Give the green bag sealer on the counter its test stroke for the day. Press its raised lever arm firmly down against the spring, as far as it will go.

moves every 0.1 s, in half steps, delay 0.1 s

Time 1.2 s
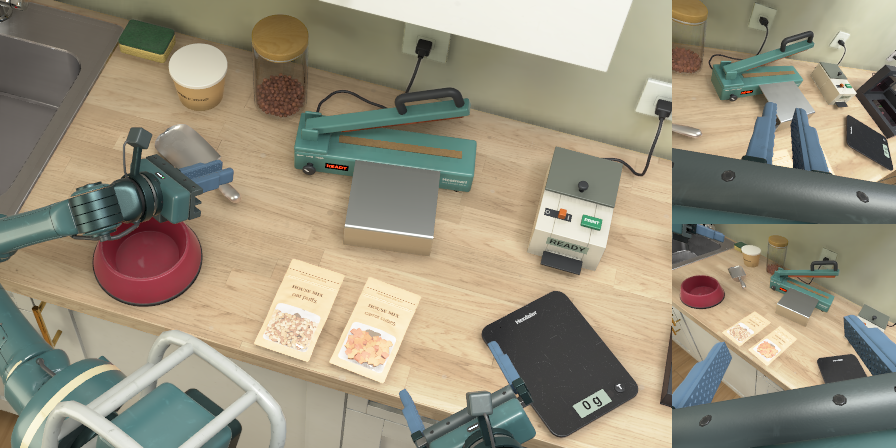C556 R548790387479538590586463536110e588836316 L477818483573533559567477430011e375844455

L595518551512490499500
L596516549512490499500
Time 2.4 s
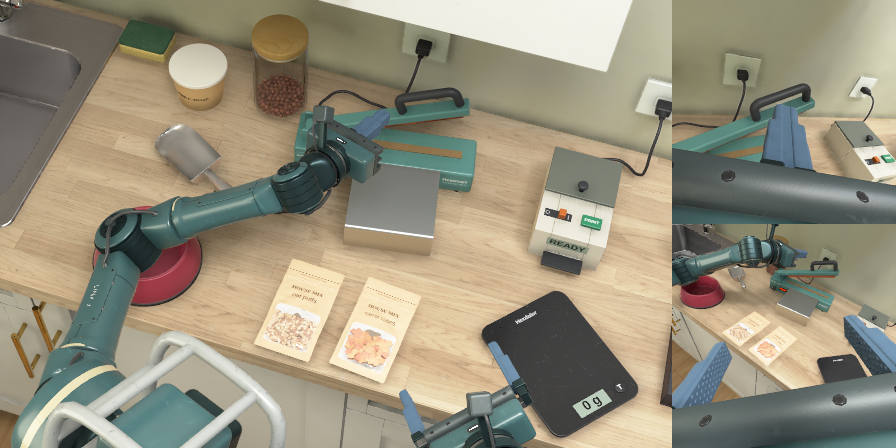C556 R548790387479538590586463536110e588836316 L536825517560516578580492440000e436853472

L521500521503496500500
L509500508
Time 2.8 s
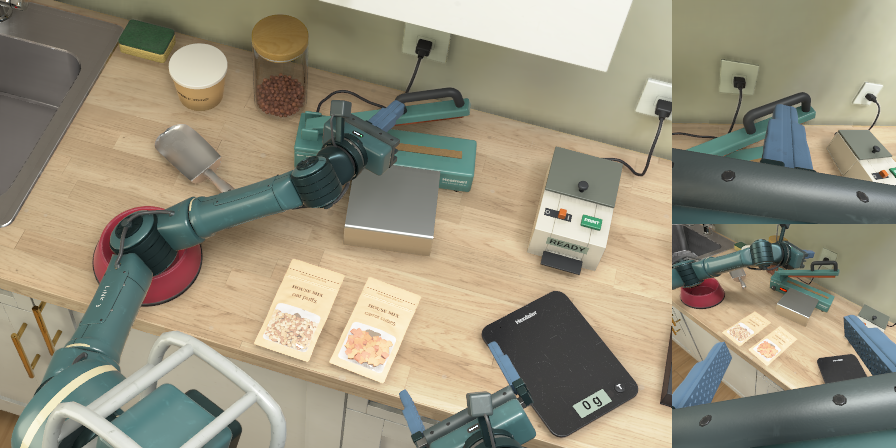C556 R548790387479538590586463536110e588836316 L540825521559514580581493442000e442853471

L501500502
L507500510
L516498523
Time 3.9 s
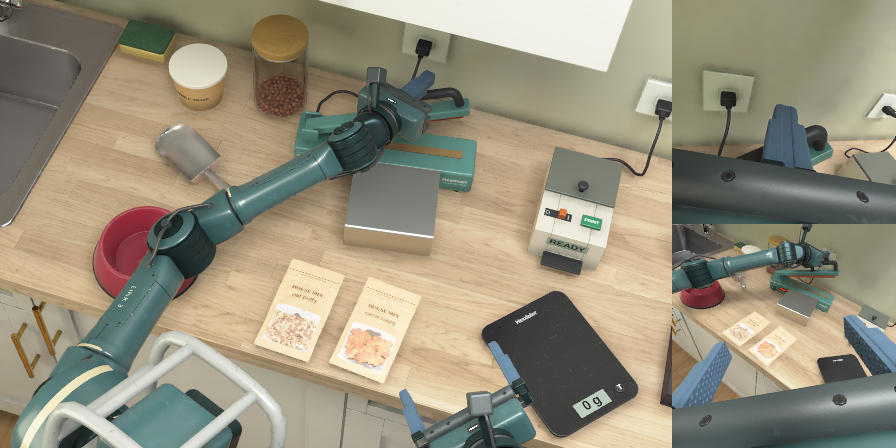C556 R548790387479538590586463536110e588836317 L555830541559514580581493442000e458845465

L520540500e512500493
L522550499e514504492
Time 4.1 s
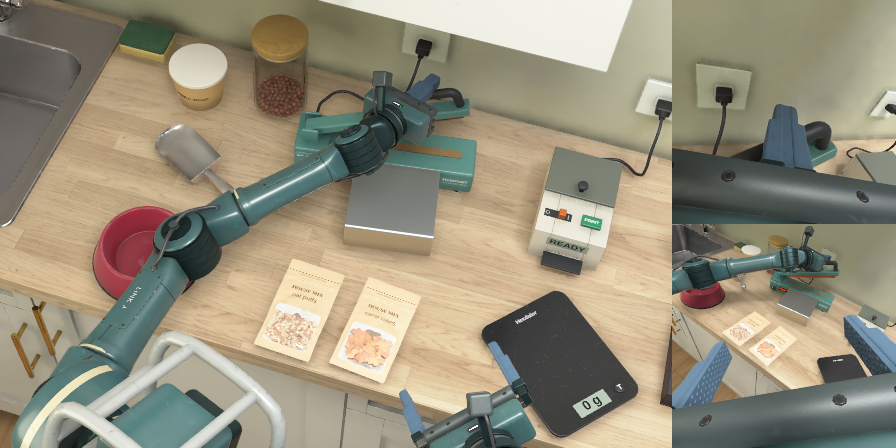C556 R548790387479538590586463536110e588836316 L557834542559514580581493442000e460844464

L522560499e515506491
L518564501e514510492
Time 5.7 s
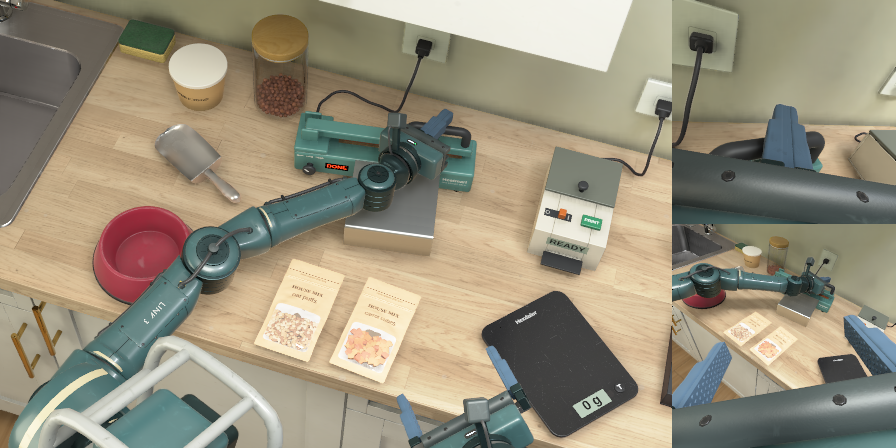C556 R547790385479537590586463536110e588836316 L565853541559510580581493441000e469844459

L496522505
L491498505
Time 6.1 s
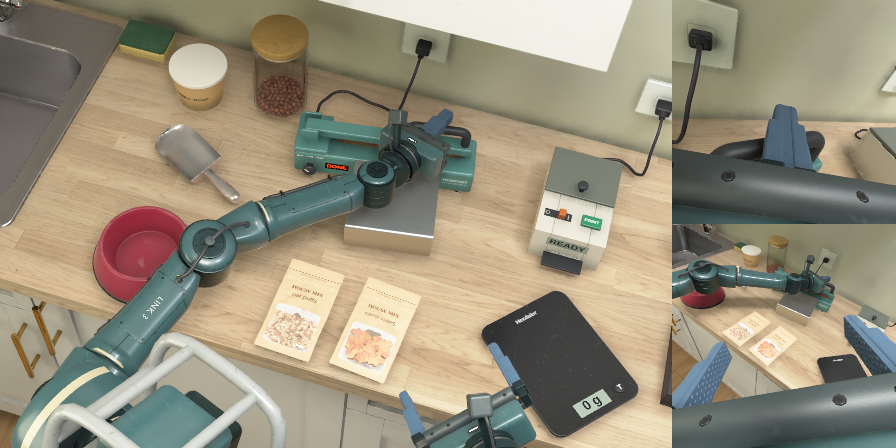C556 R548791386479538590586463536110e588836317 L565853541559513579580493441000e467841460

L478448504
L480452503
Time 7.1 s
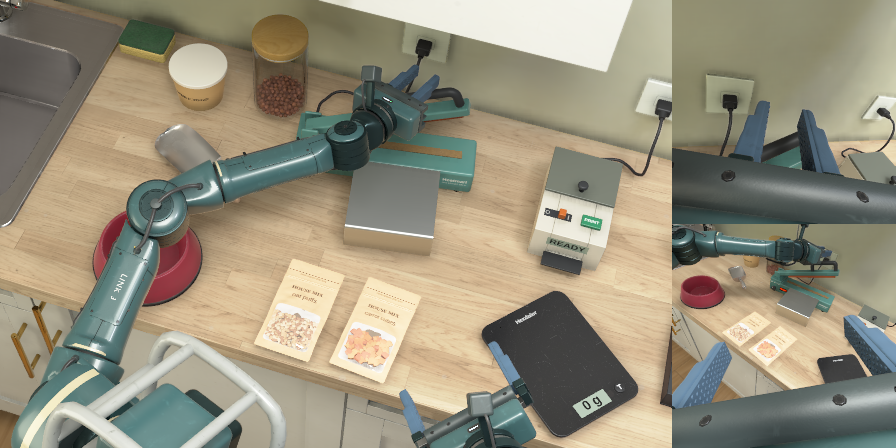C556 R548790387479538590586463536110e588836317 L551824537559513580581492441033e449824466

L449480423498500501540e429474507
L449486423500500500540e432478504
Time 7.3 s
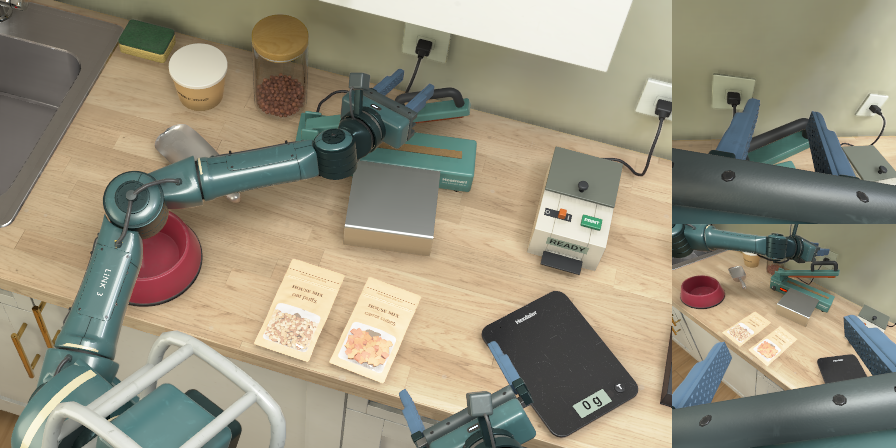C556 R548790387479538590586463536110e588836317 L546821529559514580581492441051e441821467

L452492431500500500540e444486503
L458496442500500500540e453492501
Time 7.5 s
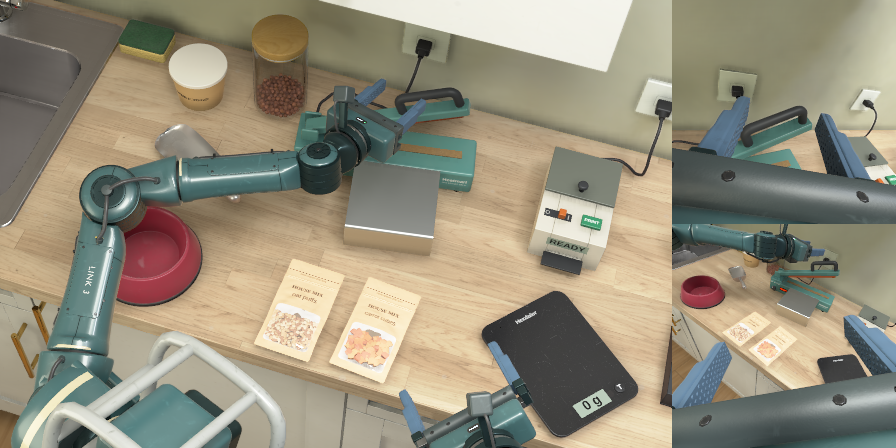C556 R548790387479538590586463536110e588836317 L540819521559514579581492441069e433818468

L469500456
L480498470
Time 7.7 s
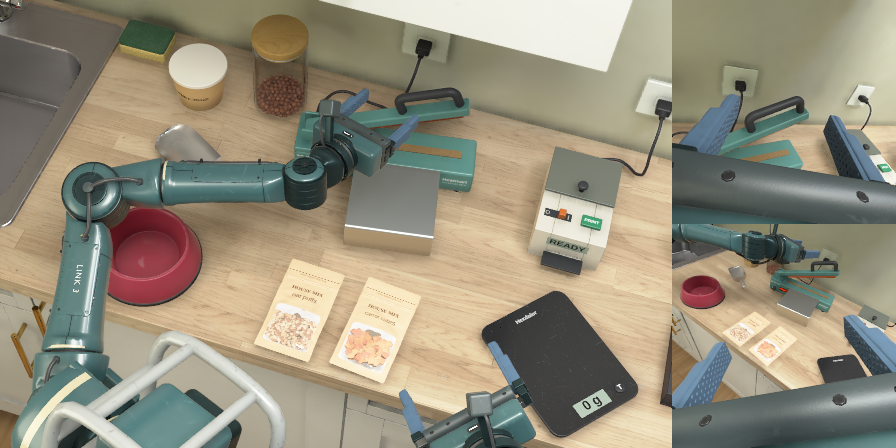C556 R548790387479538590586463536110e588836316 L535819514559514579581492441087e428818468

L490500487
L498500497
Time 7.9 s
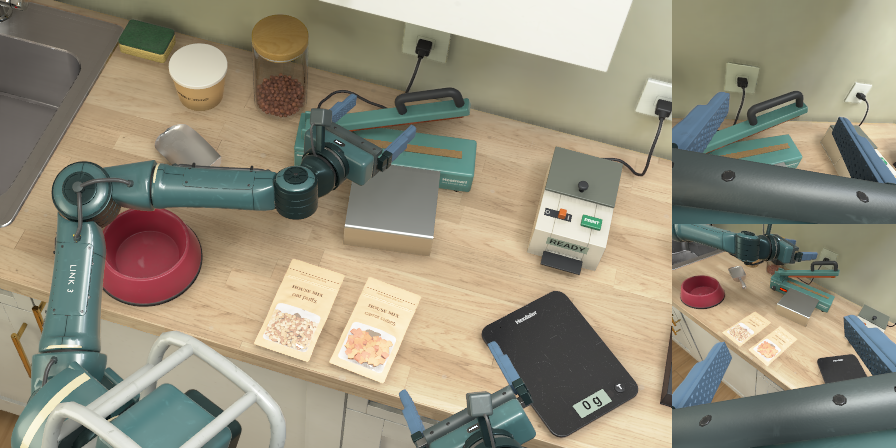C556 R548790387479538590586463536110e588836316 L533819511559513579581492441105e425817468

hold
hold
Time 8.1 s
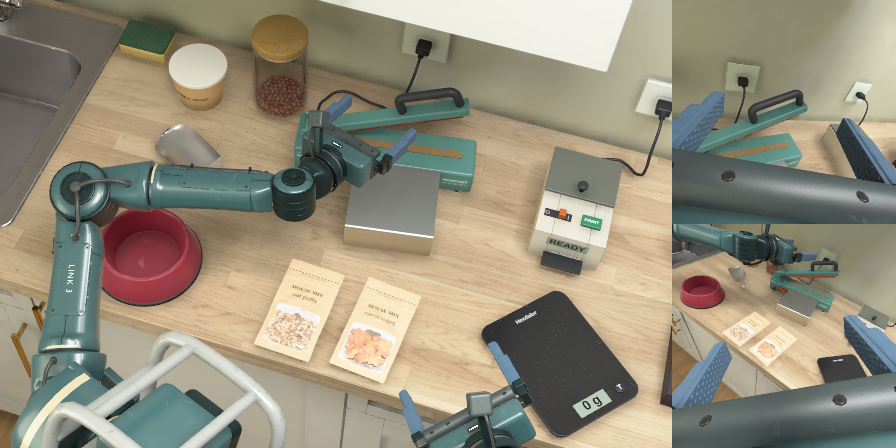C556 R548790387479538590586463536110e588836316 L533819510559514579581492441109e425817468

hold
hold
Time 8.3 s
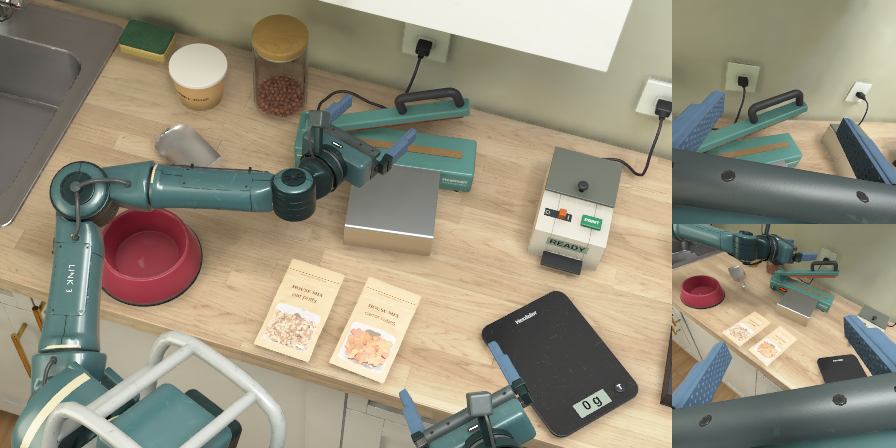C556 R548790387479538590586463536110e588836316 L533819510559514579581492441109e425817468

hold
hold
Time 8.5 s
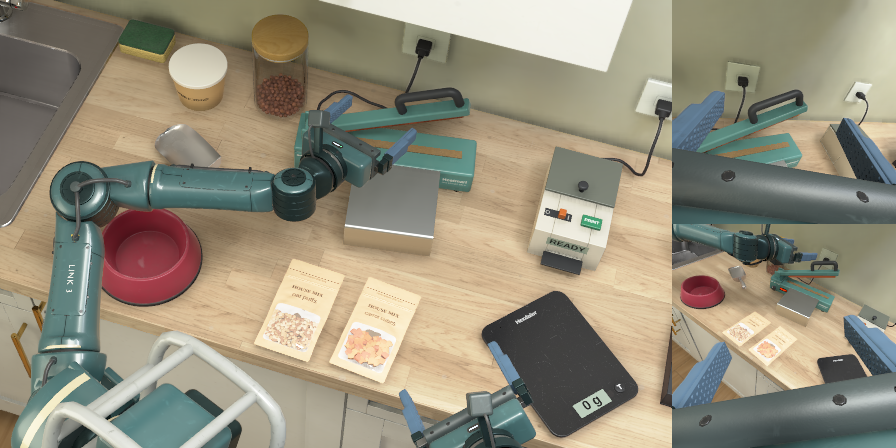C556 R548790387479538590586463536110e588836316 L533819510559514579581492441109e425817468

hold
hold
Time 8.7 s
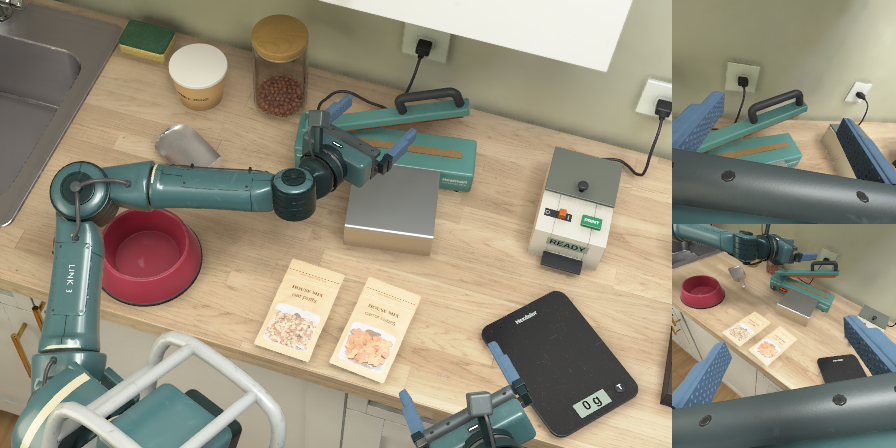C556 R548790387479538590586463536110e588836316 L533819510559514579581492441109e425817468

done
